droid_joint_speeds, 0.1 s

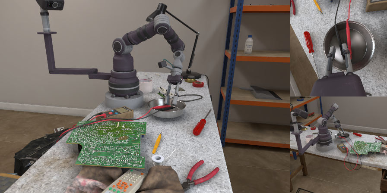R joints -69 59 52 111 82 17 100, 85 213 819, 58 -9 -81, -37 -92 -15, 21. Camera 896 275 1112, -93 -19 -32, -20 98 0

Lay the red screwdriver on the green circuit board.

[0.12, -0.63, -0.33, -0.40, -0.25, 0.27, -1.06, 0.48]
